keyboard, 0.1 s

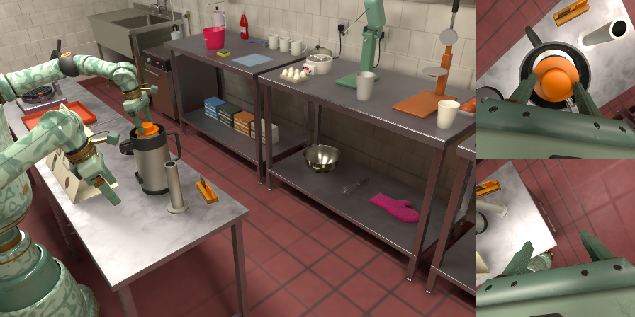R -358 560 804, 30 94 13, 37 1 -93, 88. L -399 643 1337, 18 98 -4, -24 1 -97, 68. Base. Camera 925, -3 52 85, 100 6 0

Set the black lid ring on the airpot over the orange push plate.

L> a1 r12 w1
